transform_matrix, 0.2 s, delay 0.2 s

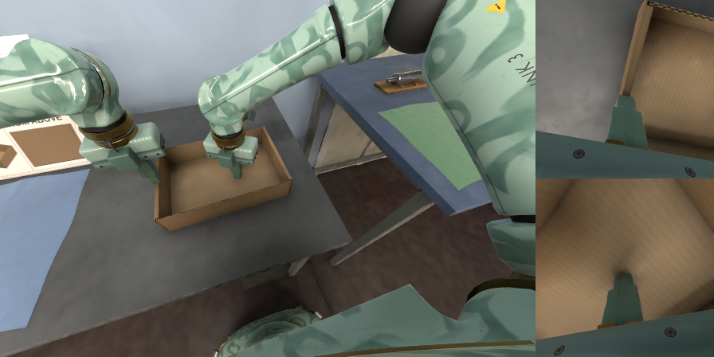R 535 -29 15, 1 1 -100, -49 -87 -1, 0. L 529 151 78, 0 1 -100, 3 -100 -1, 0. Base. Head -17 54. Camera 231 -22 399, 56 -17 -81, -29 -96 0
right matrix: 0.869 -0.495 0.005 0.535 -0.495 -0.869 0.009 -0.029 0.000 -0.011 -1.000 0.015; gripper: 0.000
left matrix: 0.999 0.033 0.000 0.529 0.033 -0.999 0.005 0.151 0.000 -0.005 -1.000 0.078; gripper: 0.000
base: 0.000 0.000 0.000
head: -0.299 0.949

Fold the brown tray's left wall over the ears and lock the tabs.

right matrix: 0.890 -0.456 -0.005 0.535 -0.456 -0.890 0.004 -0.031 -0.006 -0.001 -1.000 0.028
left matrix: 1.000 -0.011 -0.010 0.528 -0.011 -1.000 0.009 0.152 -0.010 -0.009 -1.000 0.092; gripper: 0.015
